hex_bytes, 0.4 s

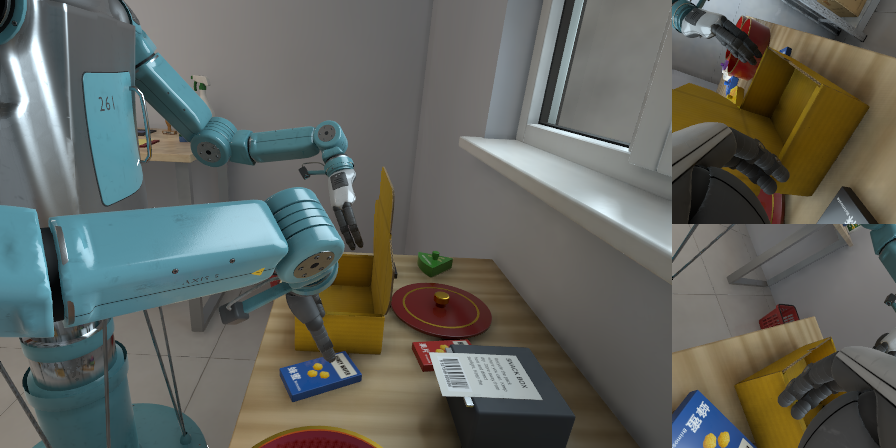R -8 331 462, 32 94 10, -27 -1 96, 74, tips 15 3 124, 21 91 125, 4 91 125. L 52 329 809, 37 93 -2, 1 2 100, 76, tips 15 -1 124, 21 -92 125, 4 -92 125. Base. Camera 1134, 2 35 94, 100 -4 0

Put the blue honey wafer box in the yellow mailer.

8DA7E7A0A7648496563B1800800800800800800800800800800800800800800800360800800800800800800800800800800800800
